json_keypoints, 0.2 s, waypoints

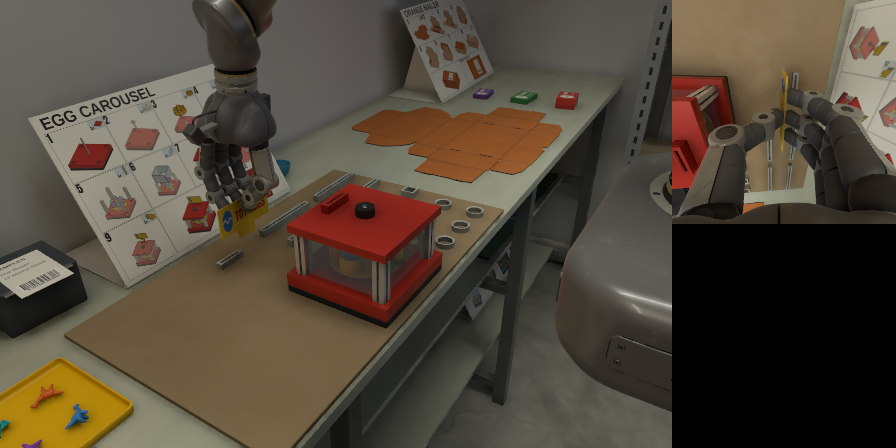R 688 -36 934, 10 0 -99, 99 2 10, 0, tips 0 -11 175, 30 9 177, 0 9 177, -30 9 178. Base. Camera 87 510 1314, 53 -70 -48, -81 -59 -4
{"arm": {"points": [675.1, -36.0, 1052.9, 677.7, -36.1, 932.6, 697.6, -35.7, 934.6], "thumb": [0.0, -11.2, 175.1], "index": [30.3, 9.0, 177.5], "middle": [0.0, 9.1, 177.4], "ring": [-30.3, 9.0, 177.6]}, "base": [0.0, 0.0, 0.000]}

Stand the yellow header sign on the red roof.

{"arm": {"points": [638.2, -54.2, 1081.5, 639.9, -54.1, 961.1, 659.8, -53.7, 963.0], "thumb": [0.0, 1.1, 169.1], "index": [30.3, 2.4, 174.7], "middle": [0.0, 2.2, 174.5], "ring": [-30.3, 2.3, 174.8]}}
